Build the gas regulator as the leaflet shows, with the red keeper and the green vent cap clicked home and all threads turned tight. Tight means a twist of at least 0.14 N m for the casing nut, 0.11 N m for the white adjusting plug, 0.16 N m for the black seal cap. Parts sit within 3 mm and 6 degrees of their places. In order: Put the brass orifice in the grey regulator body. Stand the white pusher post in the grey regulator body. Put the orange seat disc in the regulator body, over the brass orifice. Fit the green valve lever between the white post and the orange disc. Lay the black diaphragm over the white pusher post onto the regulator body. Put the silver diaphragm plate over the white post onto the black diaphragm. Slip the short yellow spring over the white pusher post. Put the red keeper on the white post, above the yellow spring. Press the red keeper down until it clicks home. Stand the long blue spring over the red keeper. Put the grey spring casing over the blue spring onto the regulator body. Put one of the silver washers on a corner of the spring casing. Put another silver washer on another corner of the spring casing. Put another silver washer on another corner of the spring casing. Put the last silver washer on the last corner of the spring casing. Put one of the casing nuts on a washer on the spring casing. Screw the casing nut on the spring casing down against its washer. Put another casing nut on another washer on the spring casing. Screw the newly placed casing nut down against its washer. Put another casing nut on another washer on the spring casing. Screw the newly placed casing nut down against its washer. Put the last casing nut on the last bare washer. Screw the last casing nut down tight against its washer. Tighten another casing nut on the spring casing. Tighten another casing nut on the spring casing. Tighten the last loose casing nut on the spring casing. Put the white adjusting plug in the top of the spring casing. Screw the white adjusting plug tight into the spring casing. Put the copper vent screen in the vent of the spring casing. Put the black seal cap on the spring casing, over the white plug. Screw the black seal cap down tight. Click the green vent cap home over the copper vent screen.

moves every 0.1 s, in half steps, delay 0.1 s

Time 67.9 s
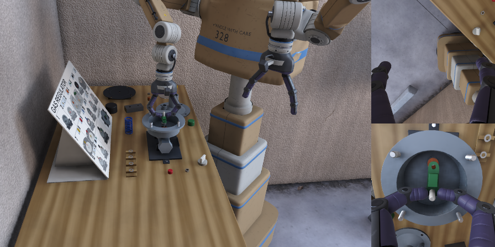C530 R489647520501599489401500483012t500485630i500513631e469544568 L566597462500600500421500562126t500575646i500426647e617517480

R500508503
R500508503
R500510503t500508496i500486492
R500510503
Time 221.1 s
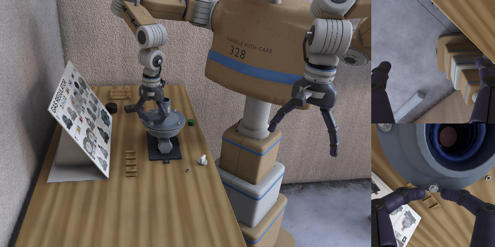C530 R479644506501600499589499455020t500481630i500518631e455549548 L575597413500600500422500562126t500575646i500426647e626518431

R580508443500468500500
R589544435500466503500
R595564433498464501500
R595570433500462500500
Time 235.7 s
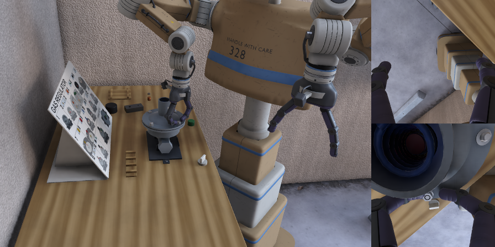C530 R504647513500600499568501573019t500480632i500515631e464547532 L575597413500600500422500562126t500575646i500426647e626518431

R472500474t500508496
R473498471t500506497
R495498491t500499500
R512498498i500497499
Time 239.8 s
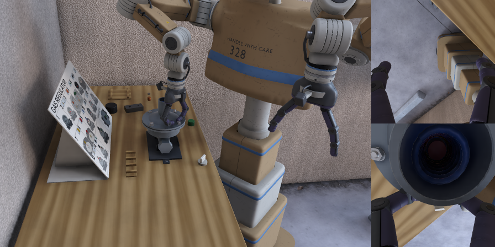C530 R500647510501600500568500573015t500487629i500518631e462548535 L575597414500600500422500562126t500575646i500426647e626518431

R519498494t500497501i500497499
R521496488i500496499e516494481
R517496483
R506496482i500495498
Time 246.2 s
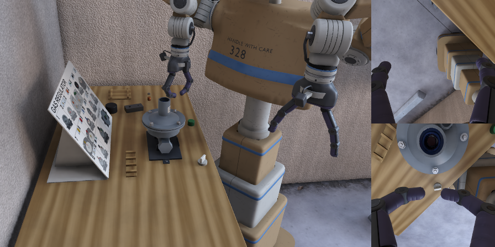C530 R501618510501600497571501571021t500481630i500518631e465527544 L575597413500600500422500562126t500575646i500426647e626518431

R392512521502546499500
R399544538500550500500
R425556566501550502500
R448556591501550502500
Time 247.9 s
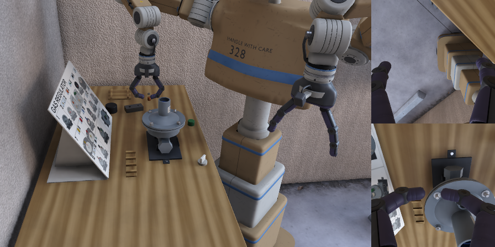C530 R472638539501600499600500508021t500481630i500518631e450546582 L575597414500600500422500562126t500575646i500426647e626518431

hold
hold
B500502496
B498507486
B497515471
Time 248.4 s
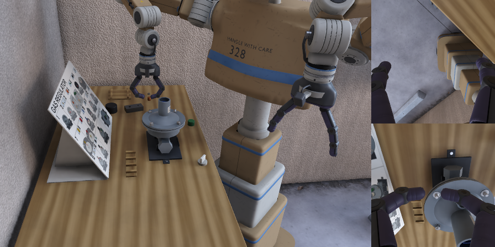C530 R473637539501600499600500507021t500481630i500518631e450546582 L574597414500600500422500563126t500575646i500426647e626518431

B496523457
R506496498 B495530445
B494535435
B494537430
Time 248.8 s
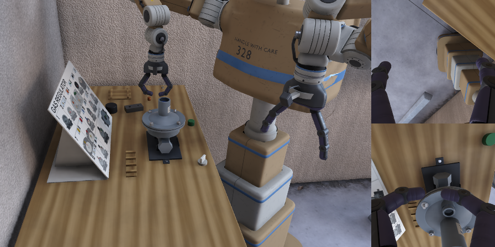C530 R482638547500600499600499495021t500481630i500518631e465545593 L567597410500600500430500571126t500575646i500426647e621518421

B494538429
B494538430
B494534435
B495529446
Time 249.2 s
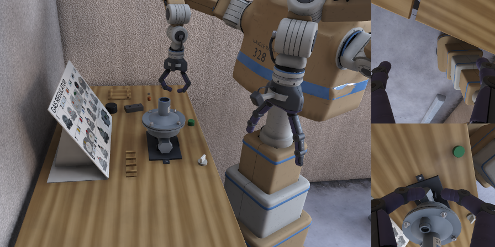C530 R500638559500600498597499474021t500481630i500518631e493546607 L555597407500600500447500585126t500575646i500426647e609518406

B496523458
B497515471
B498507486
hold
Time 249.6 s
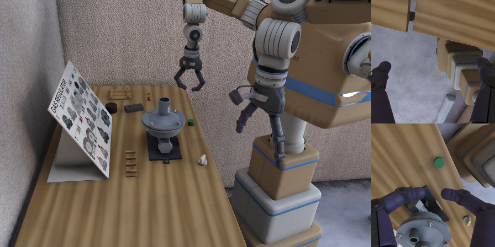C530 R513637563500600499592500462021t500481630i500518631e512546613 L547597406500600500458500591126t500575646i500426647e600518398

hold
hold
hold
hold
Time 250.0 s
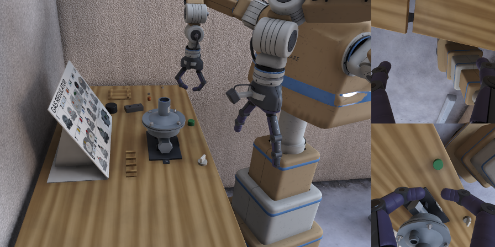C530 R514638564500600499592500461021t500481630i500518631e513546613 L547597406500600500459500591126t500575646i500426647e600518398

R492498512500506500500
R474502528497514500500
R444510545497530500500
R416520558500544500500
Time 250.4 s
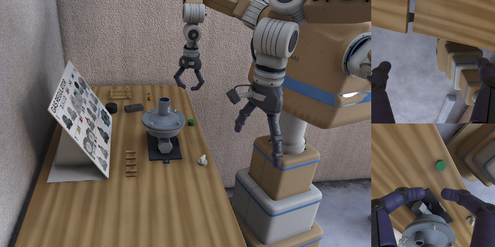C530 R511638567500600498590499456021t500481630i500518631e515547617 L547597406500600500459500591126t500575646i500426647e600518398

R399524567503552500500
R398526571503554500500
R400526577501558502500
R406528584501560502500
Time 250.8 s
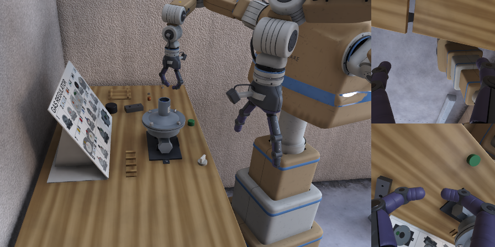C530 R491643580501600498569498428021t500481630i500518631e518552622 L547597406500600500459500591126t500575646i500426647e600518398

R421528598501564502500
R439530607503564503500
R462532619504568502500
R484530624503566500500
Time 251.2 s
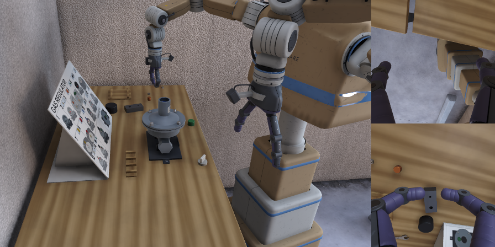C530 R473650601501600498529498404021t500481630i500518631e518557622 L547597406500600500459500591126t500575646i500426647e600518398

R507528625501562502500
R524526627501560502500
R532524622503556500500
R534528623503554500500
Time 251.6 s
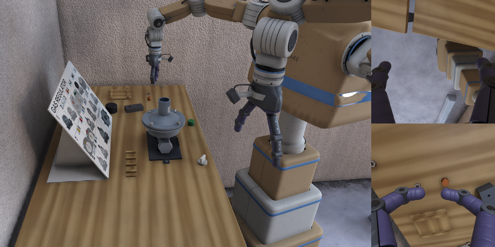C530 R473657628501600498483498402021t500481630i500518631e521562627 L547597406500600500459500591126t500575646i500426647e601518398

R532538612501548502500
R525546594501540502500
R515546564503524500500
R507542530
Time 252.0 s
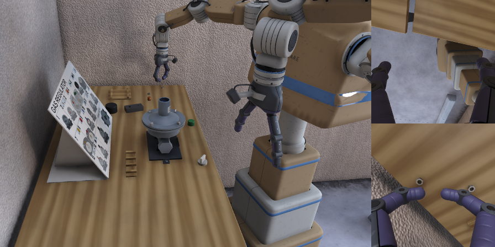C530 R479665650500600498451499413021t500481630i500518631e522570627 L547597406500600500459500591126t500575646i500426647e600518398

R505524509e492538481
hold
hold
hold
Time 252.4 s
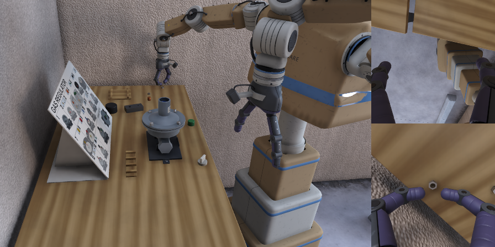C530 R480672657501600499446500416021t500481630i500518631e520578623 L547597406500600500459500591126t500575646i500426647e600518398

hold
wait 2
R506494498
hold
hold
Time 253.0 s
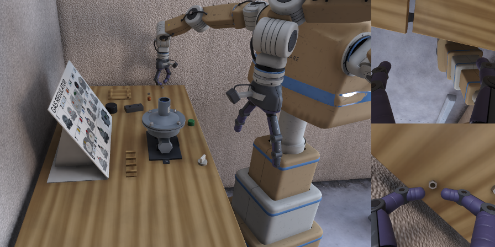C530 R480672657500600499446500416021t500481630i500518631e520577623 L547597406500600500459500591126t500575646i500426647e600518398

hold
R503512497500504500500
R503528497501508502500
R503528497
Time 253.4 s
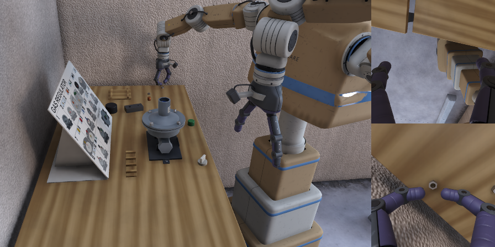C530 R480673657500600499445500417021t500481630i500518631e520578622 L547597406500600500459500591126t500575646i500426647e600518398

R503518497
R504506499
hold
hold
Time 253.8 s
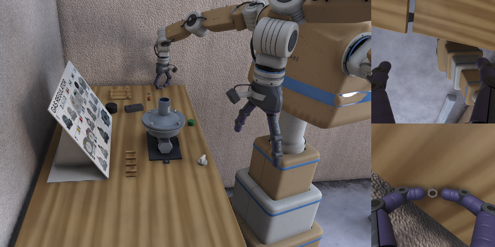C530 R480678657500600500443500418021t500481629i500518630e520583621 L547597406500600500459500591126t500575646i500426647e600518398

Rt500505501i500496501
hold
Rt500505500i500495500
Rt500503500i500495500
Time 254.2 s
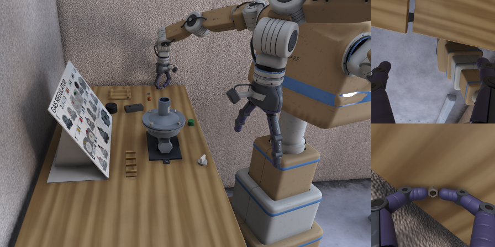C530 R480678657500600500443500418013t500485630i500515630e520583621 L547597406500600500459500591126t500575646i500426647e600518398

Ri500495500
Rt500498500i500499500
Rt500500499i500497498
Rt500502498i500495497
Rt500504498i500494497
Rt500504499i500494498
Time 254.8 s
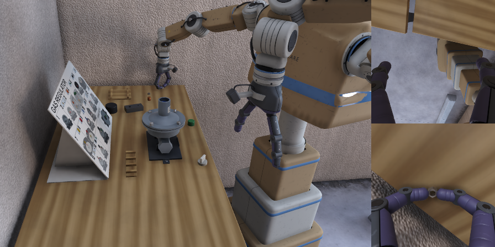C530 R480678657500600500443500418009t500486629i500512629e520583621 L547597406500600500459500591126t500575646i500426647e600518398

Rt500504499
Rt500504499i500494498
hold
R503496497i500493497
R498482491500498500500
R491462484498496501500
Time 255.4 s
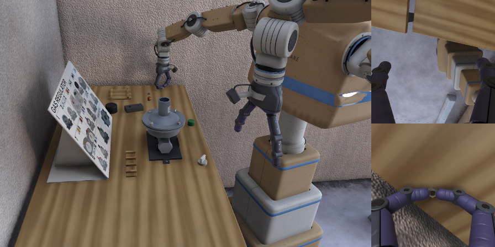C530 R480678657500600500443500418008t500487629i500511630e520583621 L547597406500600500459500591126t500575646i500426647e600518398

R490436467498494501500t500505498
R490418445499488498500
R483428415499476498500
R472452393500466500500
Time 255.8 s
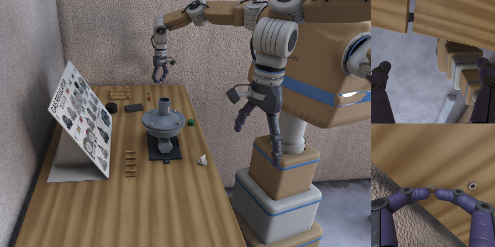C530 R477666650499600499447499415007t500487630i500511630e521571626 L547597406500600500459500591126t500575646i500426647e600518398

R463462382500462500500
R461466383499462498500i500494497
R463464382499460498500t500503498i500497499
R469464382500458500500i500498499e460474450
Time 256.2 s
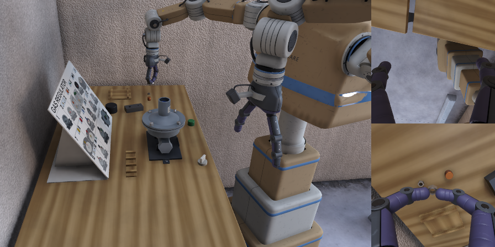C530 R468657623500600499475499403007t500487630i500511630e518565623 L547597406500600500459500591126t500575646i500426647e600518398

R477464380500458500500e463476447
R487462380500458500500t500502499i500497499e467480449
R501462381500458500500e473478455
R515462382500456500500
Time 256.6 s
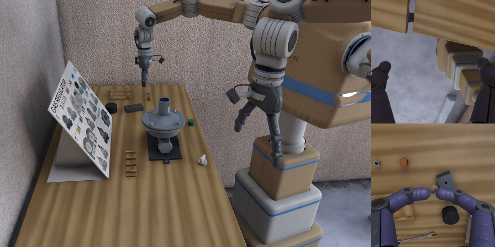C530 R463650598500600500507500400007t500488630i500512630e511560614 L547597406500600500459500591126t500575646i500426647e600518398

R531462382497456500500t500503499i500496498
R543462387497458500500e486472465
R554462391499458498500t500503498i500495497e486466462
R566462395500458500500t500504498i500494497e488460458
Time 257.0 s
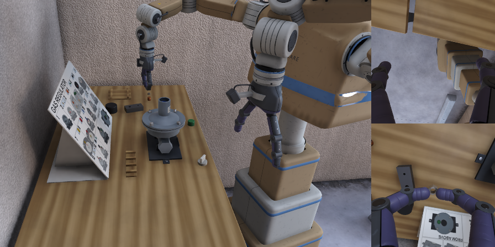C530 R469642572500600499539499408007t500488630i500511631e508554607 L547597406500600500459500591126t500575646i500426647e600517398

R575466403500460500500t500504497i500493496e489464457
R580466406499462498500t500505497i500492496
R583466406499460498500e490466445
R583470409499462498500e491462434
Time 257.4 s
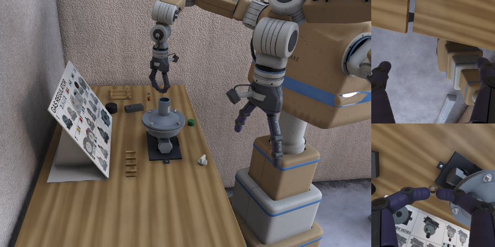C530 R485635551499600500565500424007t500488630i500511631e506547599 L547597406500600500459500591126t500575646i500426647e600518398

R575488415499464498500e490478430
R564510427497470497500
R538528458497484497500
R515536484499494498500
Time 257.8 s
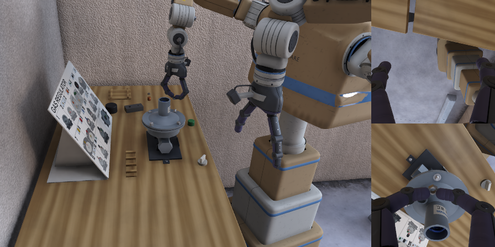C530 R499635534500600499581500442007t500488630i500511631e504542585 L547597406500600500459500591126t500575646i500426647e600517398

R504524499
hold
hold
hold
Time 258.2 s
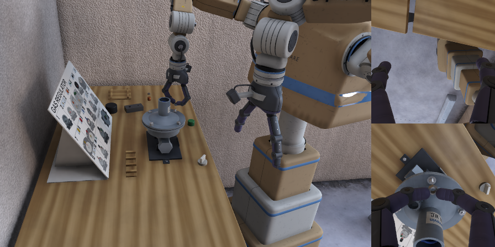C530 R500639533500600499582499443007t500488630i500511631e503545582 L547597406500600500459500591126t500575646i500426647e600517398

hold
hold
R500500503
hold
R501498504
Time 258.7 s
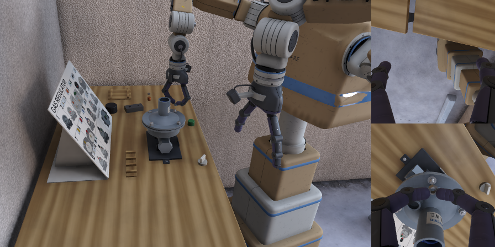C530 R500640534500600499582499443007t500488630i500511631e503545582 L547597406500600500459500591126t500575646i500426647e601517398

hold
hold
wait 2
R502500499497500503500
R500502500
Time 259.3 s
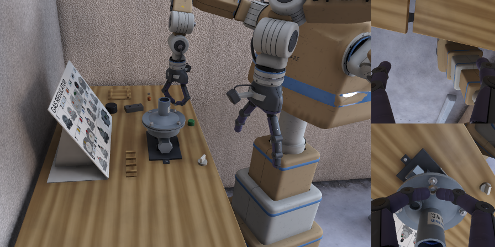C530 R500640534500600499582499443007t500488630i500511631e503545583 L547597406500600500459500591126t500575646i500426647e600517398

R501506502497500503500
R501508502496500501500
R501508502
R501508502
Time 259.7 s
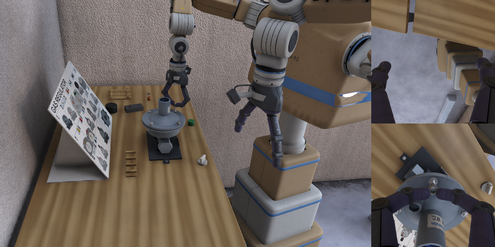C530 R499641534499600496582498443007t500488630i500511631e503547584 L547597406500600500459500591126t500575646i500426647e600517398

R503510500
R503510500
R503508500
R503508500
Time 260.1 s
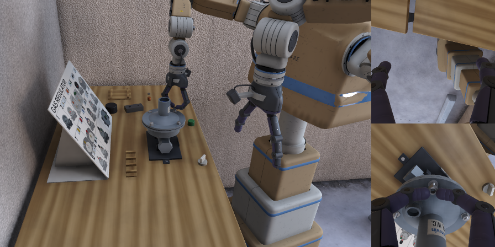C530 R499644534499600496582498443007t500488630i500511631e502549584 L547597406500600500459500591126t500575646i500426647e600517398

R501508502
R501504502
R503498500
hold
hold
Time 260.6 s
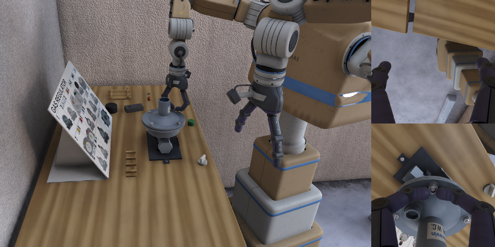C530 R499645534499600496582499443007t500488630i500511631e502550584 L547597406500600500459500591126t500575646i500426647e600517398

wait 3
R503498503t500504498i500493497
Rt500501499i500498499
Rt500499500i500501500
Rt500496500i500503500
Ri500504500
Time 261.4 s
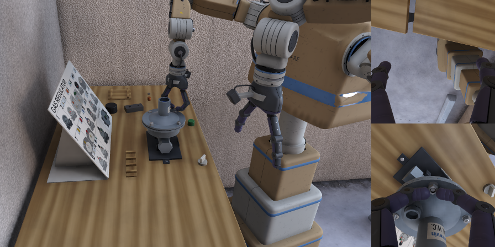C530 R500645534499600496582498443008t500487630i500512631e502550584 L547597406500600500459500591126t500575646i500426647e601517398

hold
hold
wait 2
R503500500503498500500
R503504500504498499500
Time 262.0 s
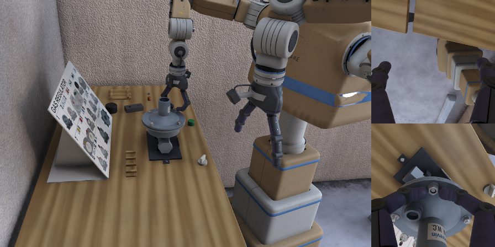C530 R500645534499600496582498443015t500484630i500515631e502550584 L547597406500600500459500591126t500575646i500426647e600517398

R503506503504500499500
R500504503504500499500
R491502502
R482500500
